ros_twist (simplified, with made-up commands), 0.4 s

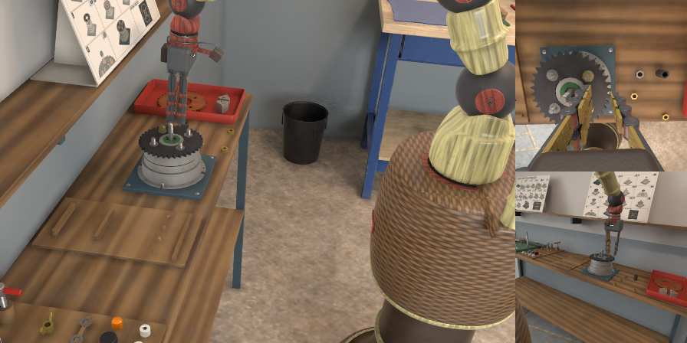R 685 -71 146, 8 0 -100, 0 -100 0, 30. Base. Camera 373 1166 800, 7 -84 -54, -99 -12 6

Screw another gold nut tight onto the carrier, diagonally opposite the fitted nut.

twist: {linear: {x: -0.160, y: -0.122, z: -0.103}, angular: {x: 0.00, y: 0.11, z: 0.01}}
gripper: {position: 0.030}
cmd_vel: {linear: {x: 0.000, y: 0.000}, angular: {z: 0.000}}
